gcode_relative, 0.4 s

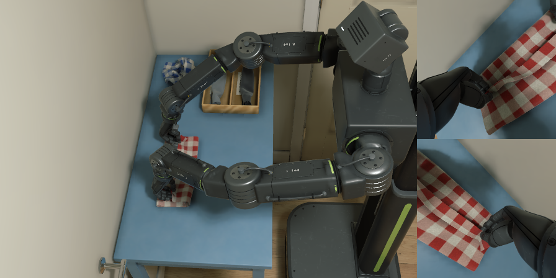R 628 -127 810, -46 0 -89, 89 -1 -46, 0, tips 14 38 102, 18 48 105, 3 46 104, -10 43 102, -23 45 92. L 623 73 811, -46 0 -89, -89 1 46, 0, tips 14 -38 102, 17 -50 105, 4 -49 104, -11 -46 103, -23 -47 92. Base. Camera 338 872 2154, 11 -60 -79, -99 -8 -8

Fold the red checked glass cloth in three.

T1 G91 G1 X3.9 Y0.0 Z-1.5 A-0.3 B-0.7 C0.0 S5.5
T1 M100 (thumb) -2.0 -20.4 6.9
T1 M100 (index) 0.7 11.1 3.4
T1 M100 (middle) -0.2 6.5 1.9
T1 M100 (ring) 0.0 5.6 0.0
T1 M100 (little) -1.0 6.6 0.0
T2 G91 G1 X3.7 Y-0.7 Z-0.4 A-0.1 B-0.6 C0.1 S0.0
T2 M100 (thumb) -0.4 5.2 3.1
T2 M100 (index) 0.3 -1.6 0.8
T2 M100 (middle) -0.2 -0.8 1.1
T2 M100 (ring) 0.0 -1.1 0.0
T2 M100 (little) -0.1 -1.5 0.0
